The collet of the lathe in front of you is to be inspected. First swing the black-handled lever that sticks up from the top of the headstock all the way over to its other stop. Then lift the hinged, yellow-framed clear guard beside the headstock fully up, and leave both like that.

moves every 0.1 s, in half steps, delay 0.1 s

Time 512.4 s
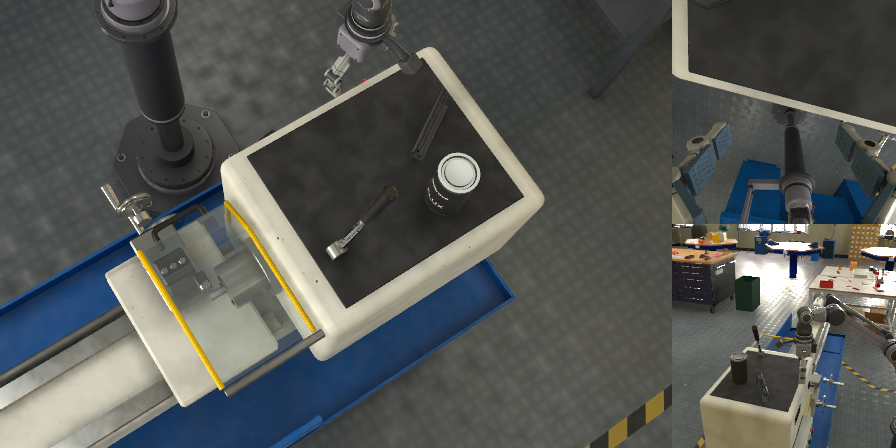C572 R534807412500600500432500426106

hold
R497496498498500499500
R493492496494500498494
R487480487488500497500
R483470475483500494485
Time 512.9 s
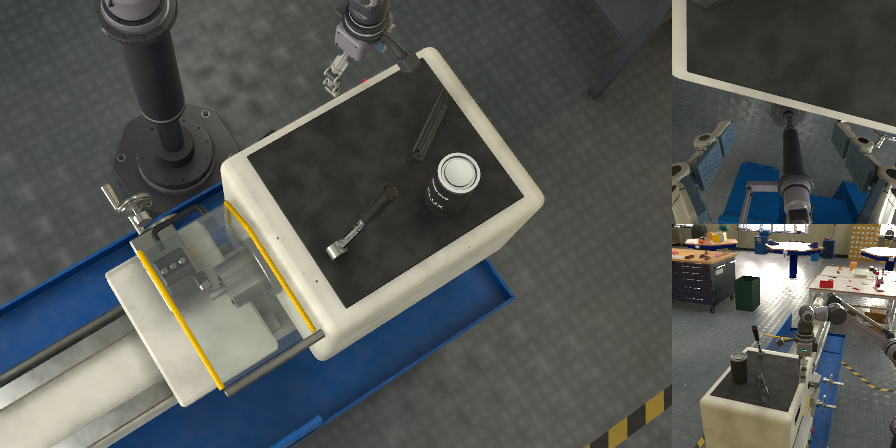C572 R532805410501600496432498426100

R480460461475500491500
R481454448469500490477
R487452439465500487500
R493454434465500487481
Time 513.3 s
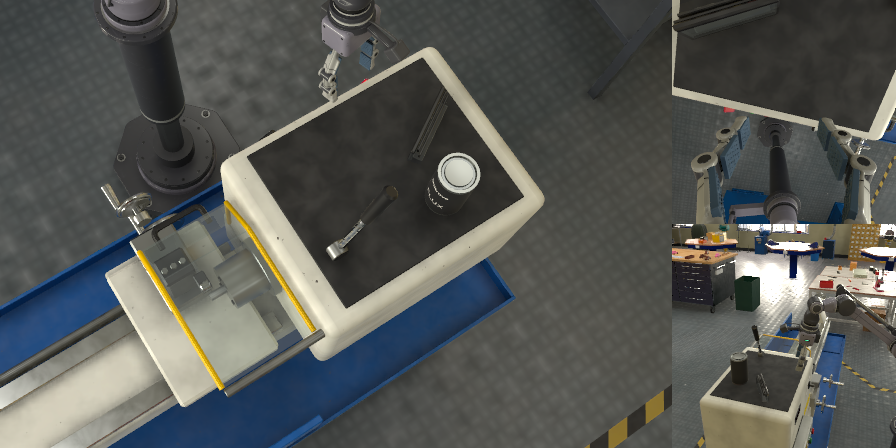C572 R529796400509596475432488428068

R498456432465500487500
R503460428464500489497
R506464428464500489500
R510468425465500487500
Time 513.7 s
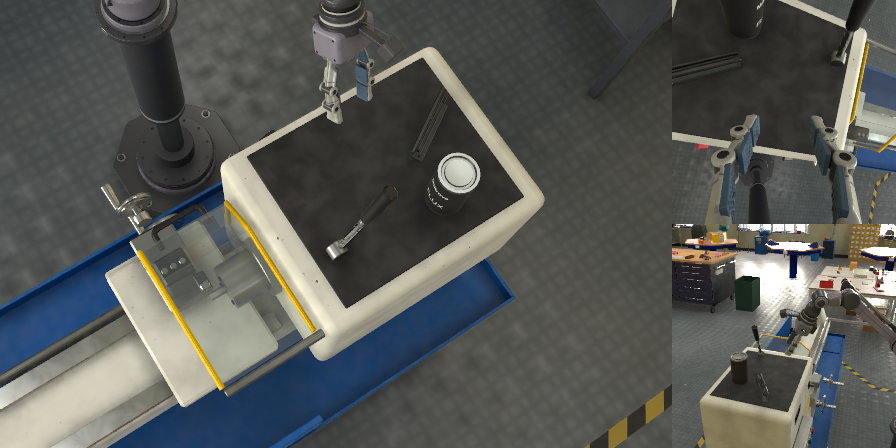C572 R529788387516588454430477432054

R512472425465500487500
R513476423463500488500
R516482423463500488500
R520490425465500487500
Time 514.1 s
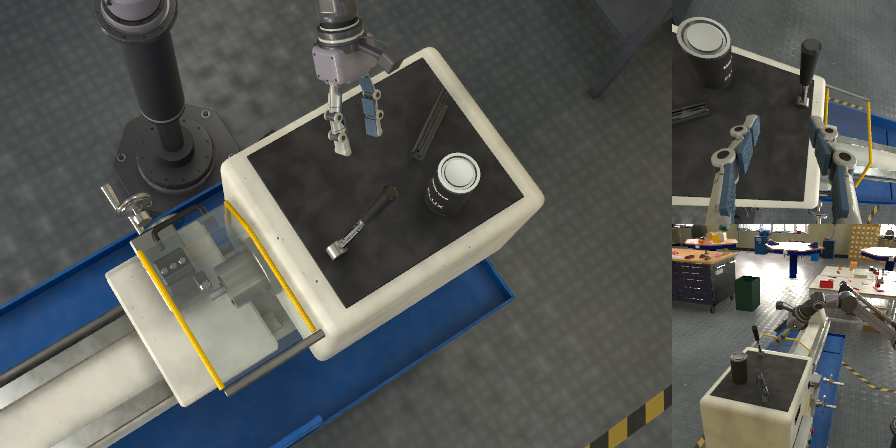C572 R532782368524569431428465440054

R521502426467500488500
R520512432467500488500
R518520443475500491500
R517526451
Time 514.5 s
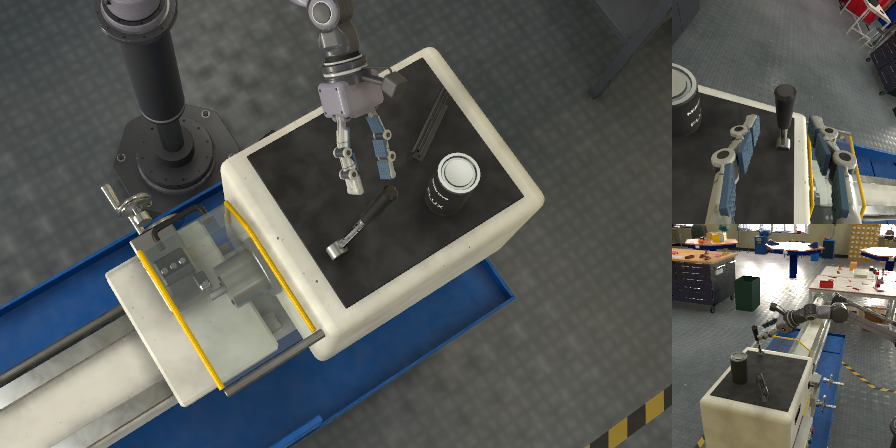C572 R536784354529550418425459449054

R515524462497500498500
R509516475
R504508486
R502504494
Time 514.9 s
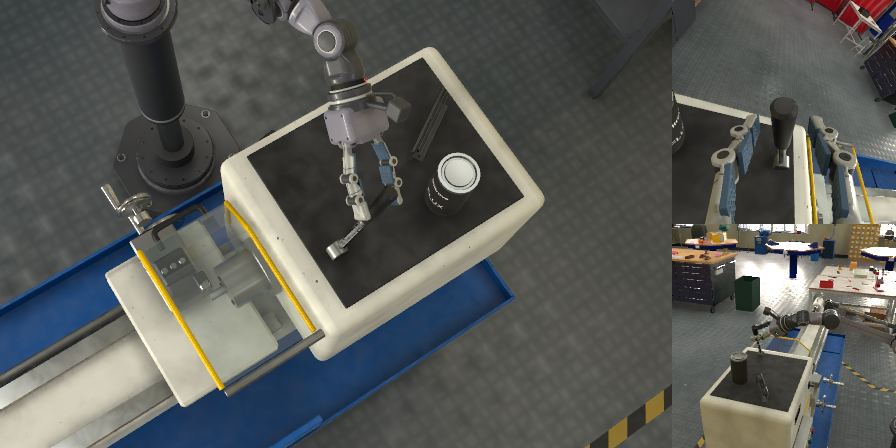C572 R538787347529548417424459449054

hold
R500500500500500500460
R500500500500500500460
R500500500500500500460
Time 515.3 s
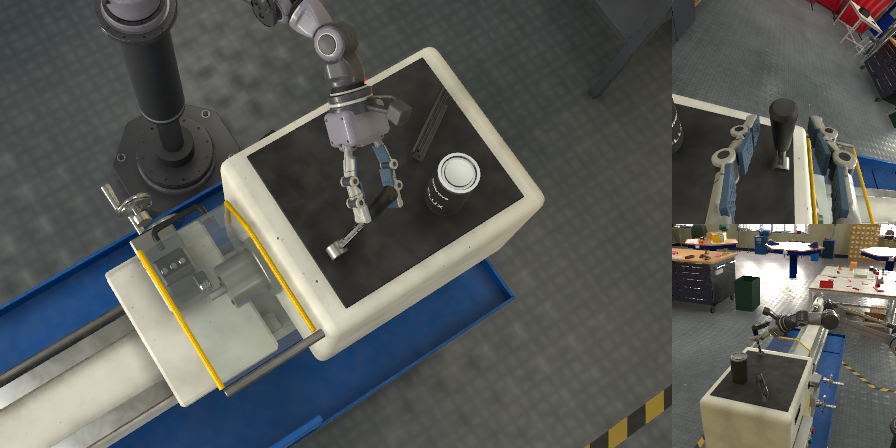C572 R538788347529548417424459449039

R500500500500500500461
hold
hold
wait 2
R495498497501500498500
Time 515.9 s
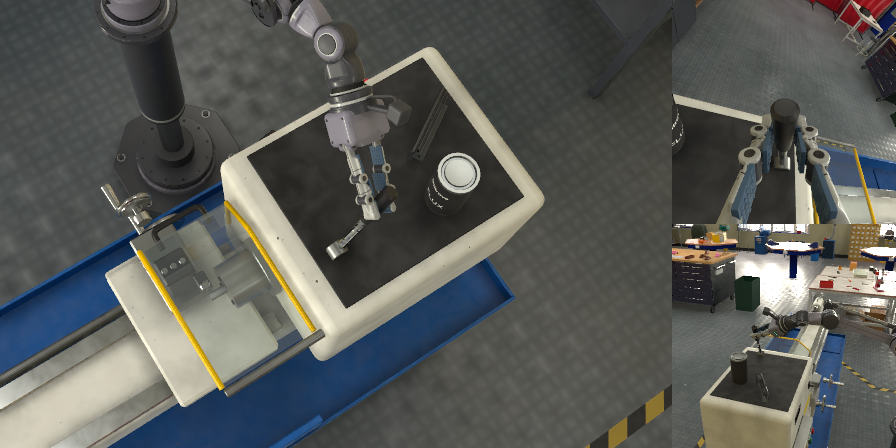C572 R538788347529548417424459449020

R490494494503500495500
R481492488509500487500
R474490481515500481500
R466490476519502474500
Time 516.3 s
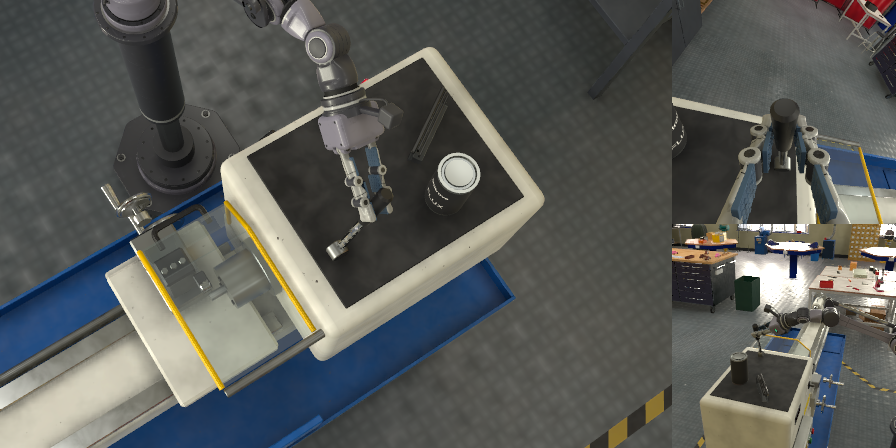C572 R536786345534550421421469447020

R462492471519502470500
R460496470520502468500
R460498470521502471500
R460502470521502471500
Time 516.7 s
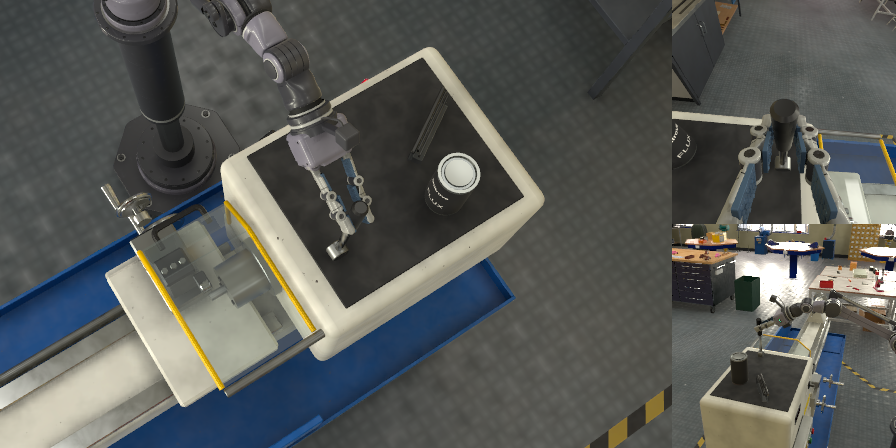C572 R527784340546553429417496444020

R458506469522502469500
R460510470522502469500
R463512472521502471500
R468514475518502476500
